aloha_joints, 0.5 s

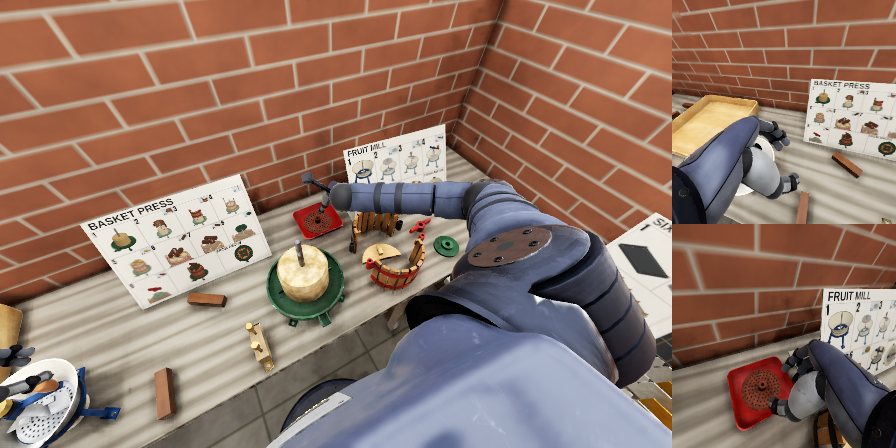R joints 34 56 -60 95 14 -59 118, 585 -365 923, 36 23 -90, 57 -82 2, 27, tips 15 18 124, 15 76 125, 7 44 74, -10 41 64, -21 39 59. L joints 78 88 -98 133 36 -43 103, 460 295 1091, 21 -46 -86, -91 -42 0, 43, tips 15 -18 124, 24 -76 125, 6 -76 125, -10 -40 66, -21 -39 60. Torso joints 843. Base. Head -38 52. Camera 109 -46 1547, 49 -38 -79, -61 -79 0
[1.357, 1.541, -1.707, 2.315, 0.635, -0.753, 1.793, 0.45, 0.015, -0.018, 0.124, 0.024, -0.076, 0.125, 0.006, -0.076, 0.125, -0.010, -0.040, 0.066, -0.021, -0.039, 0.060, 0.602, 0.970, -1.044, 1.652, 0.239, -1.034, 2.059, 0.28, 0.015, 0.018, 0.124, 0.015, 0.076, 0.125, 0.007, 0.044, 0.074, -0.010, 0.041, 0.064, -0.021, 0.039, 0.059, 0.843, 0.000, 0.000, 0.000, -0.661, 0.908]

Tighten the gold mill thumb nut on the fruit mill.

[1.358, 1.541, -1.707, 2.316, 0.636, -0.755, 1.793, 0.45, 0.015, -0.018, 0.124, 0.024, -0.076, 0.125, 0.006, -0.076, 0.125, -0.010, -0.040, 0.066, -0.021, -0.039, 0.060, 0.582, 1.215, -0.967, 2.074, 0.361, -1.239, 2.101, 0.28, 0.015, 0.018, 0.124, 0.015, 0.076, 0.125, 0.007, 0.044, 0.074, -0.010, 0.041, 0.065, -0.021, 0.039, 0.059, 0.842, 0.000, 0.000, 0.000, -0.661, 0.908]
